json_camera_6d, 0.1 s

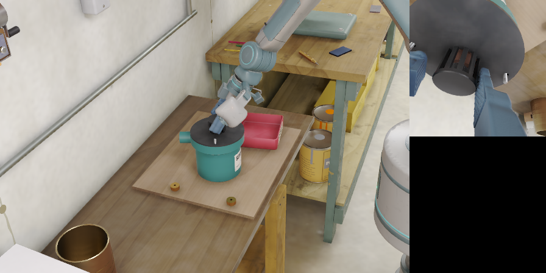R 33 -26 1547, -43 75 51, -3 55 -83, 65. Base. Camera 1017, -6 -83 -55
{"arm": {"position": [0.033, -0.026, 1.547], "rotation": [0.900, 0.377, 0.217, -0.029, 0.550, -0.834], "gripper": 0.065}, "base": [0.000, 0.000, 0.000]}

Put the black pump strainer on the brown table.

{"arm": {"position": [0.032, -0.026, 1.549], "rotation": [0.900, 0.378, 0.217, -0.030, 0.550, -0.834], "gripper": 0.065}, "base": [0.000, 0.000, 0.000]}
